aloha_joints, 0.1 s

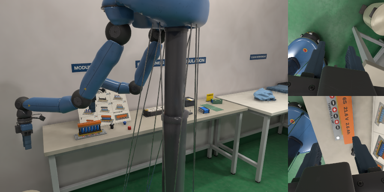R joints -22 18 90 0 -108 -33, 507 -47 202, 0 0 -100, 81 -58 0, 60. L joints 20 27 64 -7 -92 46, 551 415 132, -6 10 -99, 91 -39 -9, 40. Torso joints 831. Base. Camera -446 994 645, 45 -86 -25, -89 -46 -1
[0.349, 0.468, 1.113, -0.117, -1.598, 0.810, 0.43, -0.377, 0.312, 1.579, -0.004, -1.892, -0.571, 0.64, 0.831, 0.000, 0.000, 0.000]

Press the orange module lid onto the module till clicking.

done
